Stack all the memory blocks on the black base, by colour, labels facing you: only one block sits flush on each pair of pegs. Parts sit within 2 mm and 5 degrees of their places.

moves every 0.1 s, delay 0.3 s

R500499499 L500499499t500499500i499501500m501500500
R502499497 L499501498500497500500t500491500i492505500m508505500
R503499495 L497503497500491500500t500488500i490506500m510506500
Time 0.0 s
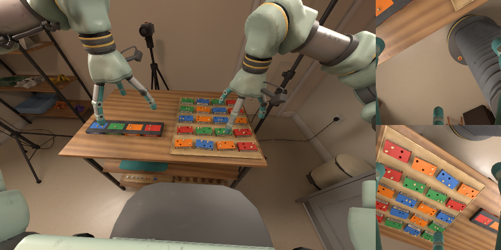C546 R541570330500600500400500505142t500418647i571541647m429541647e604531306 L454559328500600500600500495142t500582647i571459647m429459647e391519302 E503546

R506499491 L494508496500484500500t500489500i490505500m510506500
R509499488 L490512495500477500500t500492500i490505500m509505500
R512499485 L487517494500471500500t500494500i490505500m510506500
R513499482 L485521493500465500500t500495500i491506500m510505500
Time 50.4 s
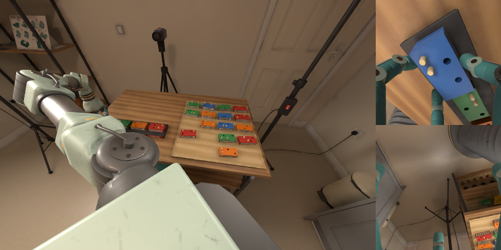C545 R596570222500600500442500582142t500418647i571541647m429541647e621535161 L372628390500600499515501599060t500541647i531480647m469480646e398545330 E555545

L517462501
L537473505500501499500t500503500e501479495
L557490510500502499500e503487500
L570502513e506493506
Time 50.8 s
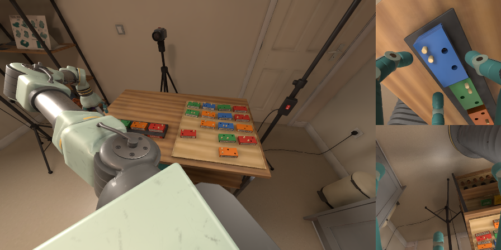C545 R596570222500600500442500582142t500418647i571541647m429541647e621535161 L373619390500600499515501599080t500549647i541476647m459476647e398540328 E555545

L573507514501502500500e509496511
L574507513501502500500e511500516
L573507513e513504519
L573507512500502499500e516508523
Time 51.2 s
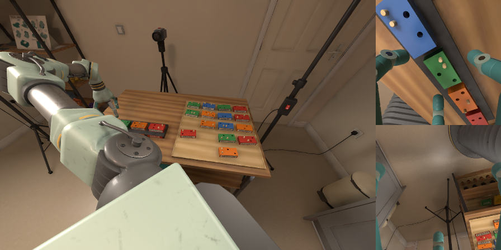C545 R596570222500600500442500582142t500418647i571541647m429541647e621535161 L393616394500600499517501599085t500551647i544475646m456475646e399534328 E555545

L573507513500502499500e519512526
L573507513500502499500
L574507513501502500500
L573507512501502500500
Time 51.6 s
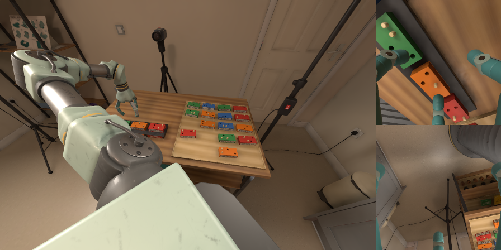C545 R595570222500600500442500582142t500418647i571541647m429541647e621535161 L419619399500600499519501598085t500551647i544475646m456475646e403534334 E555545

L574506512
L573506513500502499500
L573506513500502499500
L573506513500502500500
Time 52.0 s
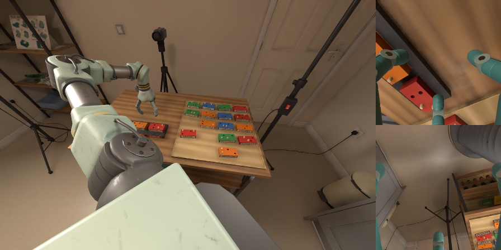C545 R595570222500600500442500582142t500418647i571541647m429541647e621535161 L446622404500600500522500598085t500551647i544475646m456475646e411540344 E555545

L573506513501502500500
L574506513501502500500e556538527
L572505513501502500500
L566503511501502500500
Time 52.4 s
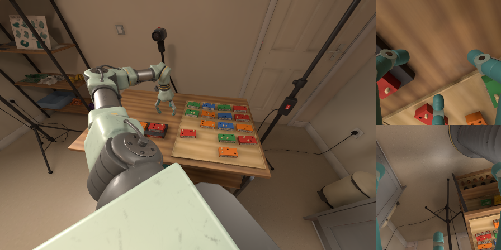C545 R595570222500600500442500582142t500418647i571541647m429541647e620535161 L472624409500600499524501597085t500551647i544475646m456475646e424552355 E555545

L555503509
L541503506501501500500
L528503504
L515501502
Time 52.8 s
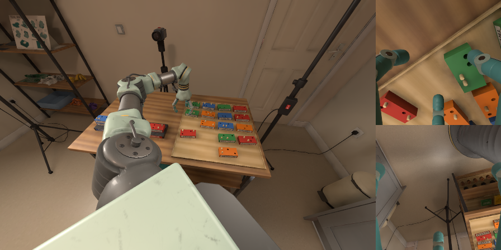C545 R595570222500600500442500582142t500418647i571541647m429541647e620535161 L497627414500600500526500597085t500551647i544475646m456475646e444564364 E555545

hold
L501499499
hold
hold
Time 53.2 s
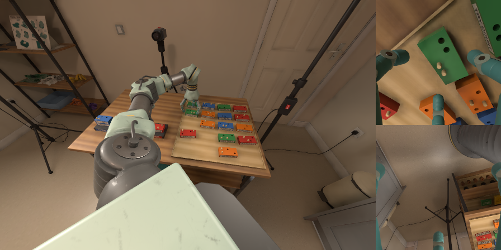C545 R595570222500600500442500582142t500418647i571541647m429541647e620535161 L506628416500600500527500596085t500551647i544475646m456475646e455567366 E555545

L500509498t500499500i498501500m502501500
L499518497t500495500i493504500m506504500
L499523497t500499500i498501500m501501500
L499519498t500495499i494503499m506503499
L499511499t500499500i501500500m500499500
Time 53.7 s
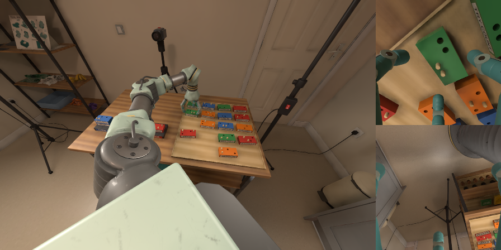C545 R595570222500600500442500582142t500418647i571541647m429541647e620535161 L507630416500600500527500596084t500550647i543475646m457475646e456568366 E555545

L499504499m499499500
hold
Li501499500
L500498499
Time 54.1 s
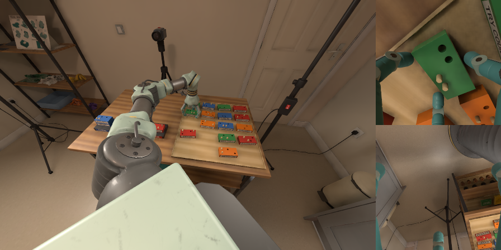C545 R595570222500600500442500582142t500418647i571541647m429541647e620535161 L506637416500600500527500596075t500546647i539478646m461477646e456571366 E555545

Lt500496500i496502500m503502500
L500499499t500488500i490506500m510506500
Lt500488500i490506500m510506500
Lt500499500i498501500m502501500
L499497498t500497499i496503499m503503499
L495491497t500496498i497503499
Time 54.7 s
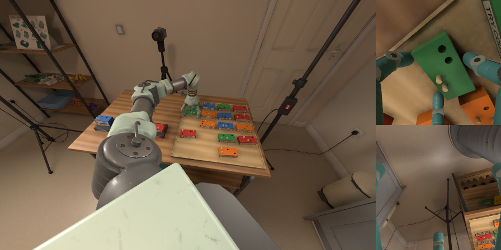C545 R595570222500600500442500582142t500418647i571541647m429541647e620535161 L506637416500600500527500596069t500542647i537479647m463478646e456571366 E555545

L488485495t500493498i495504499m504504499
L475481492i497504499
L460481487500499500500t500494499
L443481483500498500500
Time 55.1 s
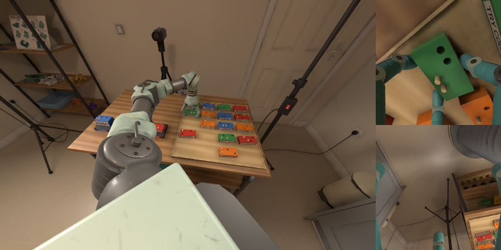C545 R595570222500600500442500582142t500418647i571541647m429541647e620535161 L506636415500600500527500596060t500539647i532481646m468480646e456571366 E555545

L431481479500498500500i498505499m502504499
L425482478500498500500
L423483477500498500500
L423485477499497500500
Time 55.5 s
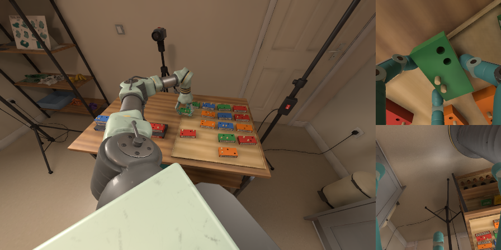C545 R595570222500600500442500582142t500418647i571541647m429541647e620535161 L494631412500600500526500597059t500539646i531481646m468481646e442565363 E555545

L423486477i499504500m501504500
L423488477499497500500
L422490477500498500500e466463463
L422492476500497500500e469471463
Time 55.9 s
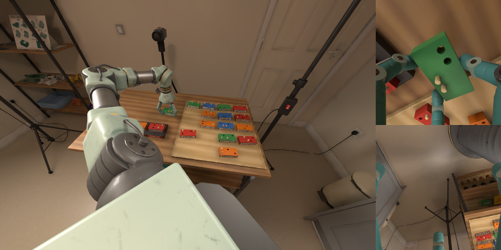C545 R595570222500600500442500582142t500418647i571541647m429541647e621535161 L467625405500600501523499597059t500539647i531482646m469481646e421549353 E555545

L422494476e471479463
L421496476500497500500
L423498477
L431501480500498500500
